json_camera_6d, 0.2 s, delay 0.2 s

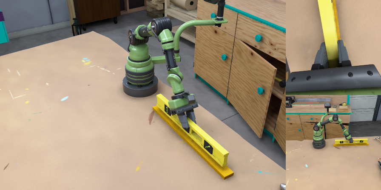R 174 108 1160, 29 96 4, -88 29 -39, 22. Camera 1667, -3 -84 -54
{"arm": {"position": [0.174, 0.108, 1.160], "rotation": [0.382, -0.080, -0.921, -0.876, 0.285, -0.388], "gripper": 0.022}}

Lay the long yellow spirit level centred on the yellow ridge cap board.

{"arm": {"position": [0.178, 0.123, 1.173], "rotation": [0.393, -0.083, -0.916, -0.869, 0.291, -0.400], "gripper": 0.000}}
